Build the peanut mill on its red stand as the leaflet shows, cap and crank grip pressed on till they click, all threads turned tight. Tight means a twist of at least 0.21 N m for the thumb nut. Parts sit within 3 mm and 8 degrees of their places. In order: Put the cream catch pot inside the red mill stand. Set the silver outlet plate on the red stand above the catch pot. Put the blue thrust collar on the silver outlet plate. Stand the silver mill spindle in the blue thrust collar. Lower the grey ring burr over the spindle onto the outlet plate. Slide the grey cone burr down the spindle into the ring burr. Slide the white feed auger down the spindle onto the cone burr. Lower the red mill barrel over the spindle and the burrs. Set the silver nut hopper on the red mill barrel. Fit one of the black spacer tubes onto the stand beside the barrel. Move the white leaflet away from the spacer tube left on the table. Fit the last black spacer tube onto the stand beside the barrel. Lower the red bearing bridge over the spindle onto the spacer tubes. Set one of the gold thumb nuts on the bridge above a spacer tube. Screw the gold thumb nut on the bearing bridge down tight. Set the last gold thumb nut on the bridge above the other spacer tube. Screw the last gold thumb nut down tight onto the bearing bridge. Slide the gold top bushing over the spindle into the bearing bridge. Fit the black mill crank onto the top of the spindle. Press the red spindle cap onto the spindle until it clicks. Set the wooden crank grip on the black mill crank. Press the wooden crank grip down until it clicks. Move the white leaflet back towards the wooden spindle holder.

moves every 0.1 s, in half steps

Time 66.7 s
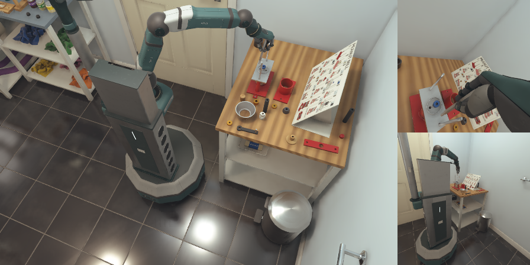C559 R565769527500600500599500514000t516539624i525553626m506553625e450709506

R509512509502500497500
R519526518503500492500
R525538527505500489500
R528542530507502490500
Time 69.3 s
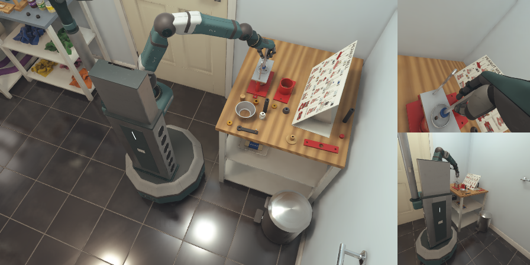C559 R571788533507600504599492513012t515532624i524560626m506560625e456712508

Rt500495500i500507500m500507500
Ri499501500m500501500
hold
R500496500
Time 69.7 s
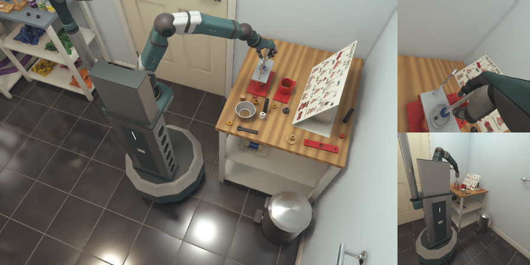C559 R571788533507600504599493513024t515527624i524566625m506566625e456712508

R500476500
R500452500
R500426500
R500414500
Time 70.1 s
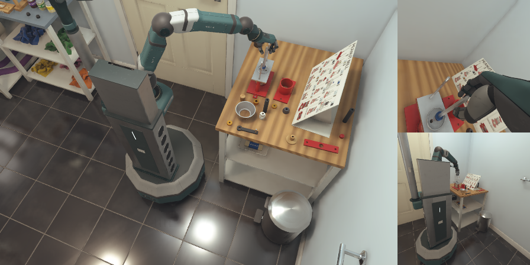C559 R571777533507600504599492513024t515527624i523566625m506566625e454711508

R500418500
R500436500
R500466500
R500488500
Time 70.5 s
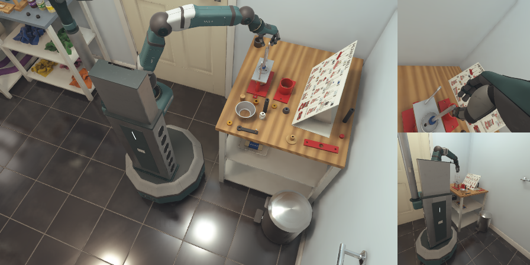C559 R571766533507600504599493513024t515527624i523566625m506566625e452710508

hold
hold
R494500513495490497500t500494500i500506500m500506500
R487500525489480492500t500482500i500518500m500518500
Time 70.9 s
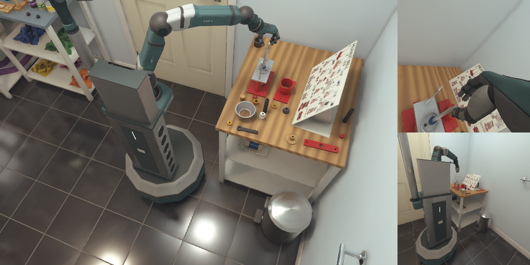C559 R571766533508600503598492515026t515526624i523567625m506567625e452710508

R481500533485474490500t500477500i500523500m500523500
R480500535483472490500
R479502537481470489500
R478500538482470487500
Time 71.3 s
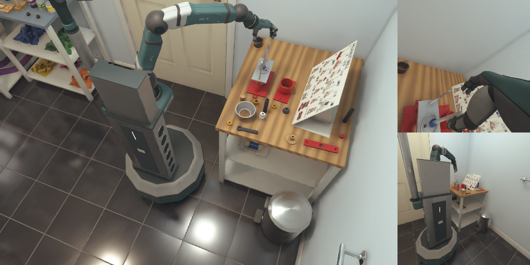C559 R567766541517598492591487539070t515504624i523589625m506590625e448709509

R477500540482470487500
R478500538482470487500
R479502539482470487500
R478500538482472487500
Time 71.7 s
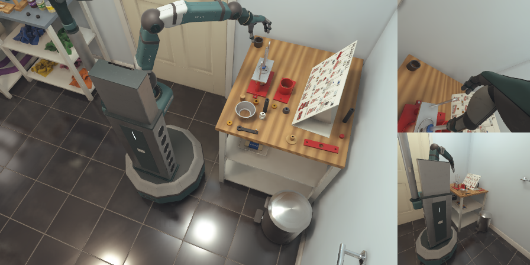C559 R563766548529594484580486559071t515503624i523590625m506590625e444707510

R477502540482472487500
R478502538482472484500
R478502538482470484500
R476502537482472484500
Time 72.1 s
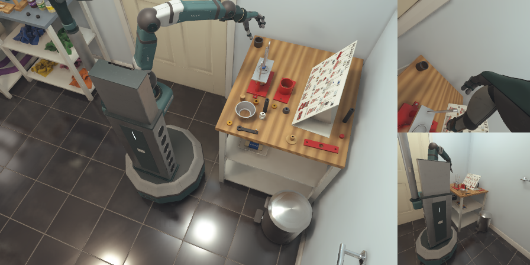C559 R559766555542588479564487575071t515503624i523590625m506590625e440706510

R479500534485476487500
R482500529486480488500
R490502517492488494500
hold
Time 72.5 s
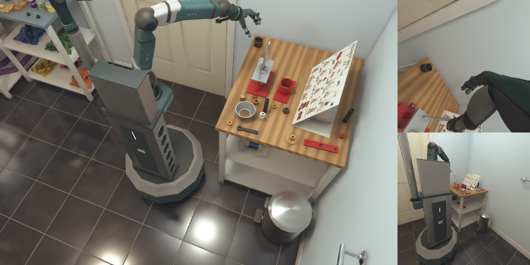C559 R556766560550583478554489583071t515503624i523590625m506590625e438706510

hold
R499500502500500500500 B500500499
B500500491
B500500480
B500500474
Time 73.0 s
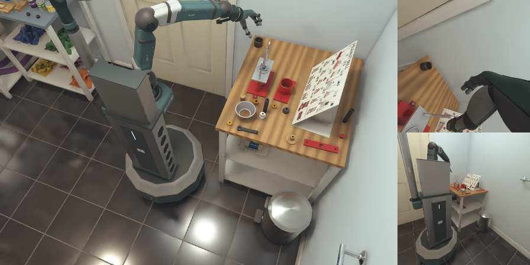C559 R558766556550583477556489582071t515503624i523590625m506590625e438706510

R501500498 B500500481
R500500500 B505500489
B517500488
R502500504 B533499478
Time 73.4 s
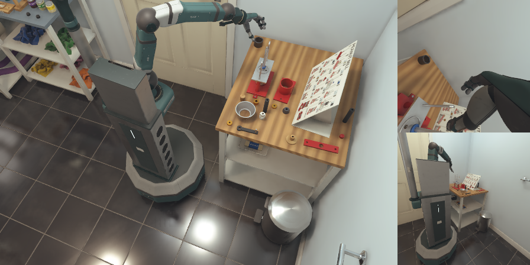C559 R562766551549583475560489579071t515503624i523590625m506590625e440706511

R505502503 B547499468
B556498462
B560498459
B559498459
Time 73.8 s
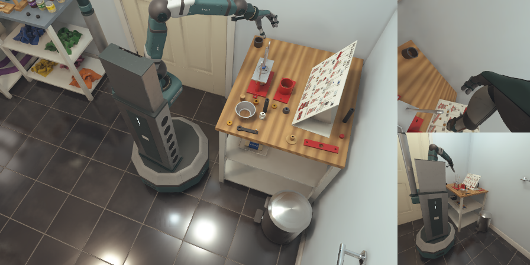C559 R578766555546583469568489573071t515503624i523590625m506590625e453706527

B553498464
B542499471
B527499482
R496498499 B512500492
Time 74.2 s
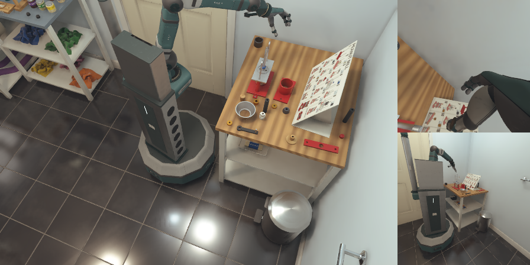C559 R592766557543583465574490567071t515503624i523590625m506590625e464706539

hold
hold
hold
hold
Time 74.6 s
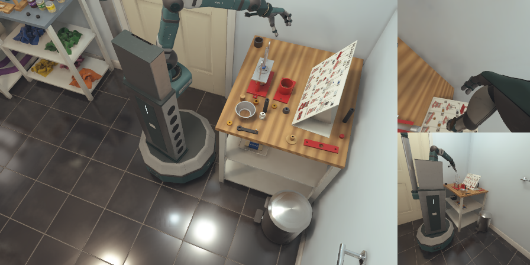C559 R592766557543583465574489566071t515503624i523590625m506590625e464706539

hold
R499502502
R494516515500496500500
R490534532500494500500
R483554549500490500500
